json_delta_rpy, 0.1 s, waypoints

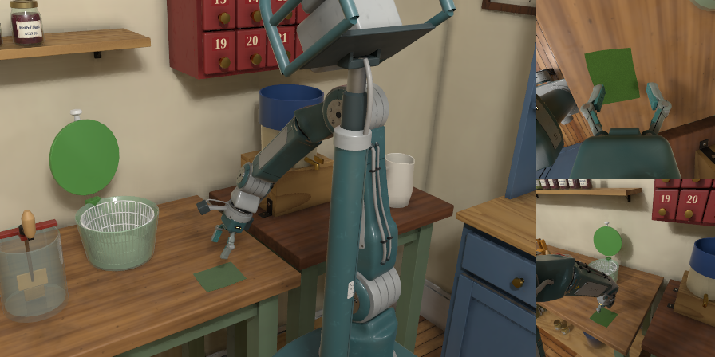R 402 109 75, 24 35 -91, 96 -22 17, 57. Camera -649 763 786, 73 -56 -39, -60 -80 2

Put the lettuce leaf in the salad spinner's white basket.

{"arm": {"position": {"x": -7.9, "y": 0.7, "z": -29.0}, "rotation": {"roll": -2.0, "pitch": 5.5, "yaw": 4.4}}}
